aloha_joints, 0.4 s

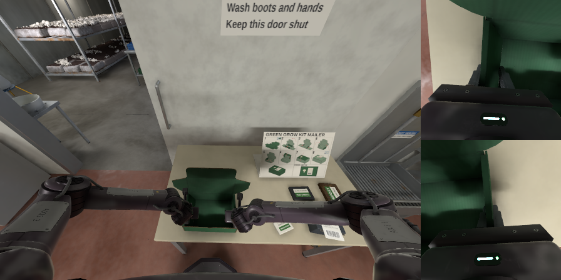R joints 49 39 -107 99 -25 -53 126, 380 -123 28, 38 0 -93, -3 -100 -1, 9. L joints 58 34 -112 98 -38 -47 138, 388 108 40, 32 0 -95, -3 -100 -1, 37. Torso joints 904. Base. Head 0 45. Camera 138 -1 818, 71 0 -71, 0 -100 0
[1.007, 0.587, -1.949, 1.710, -0.664, -0.818, 2.402, 0.33, 0.852, 0.682, -1.866, 1.731, -0.443, -0.919, 2.202, 0.08, 0.904, 0.000, 0.000, 0.000, -0.001, 0.781]

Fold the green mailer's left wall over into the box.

[1.014, 0.618, -2.007, 1.737, -0.540, -0.861, 2.340, 0.08, 0.856, 0.688, -1.873, 1.737, -0.426, -0.911, 2.195, 0.00, 0.904, 0.000, 0.000, 0.000, -0.001, 0.782]
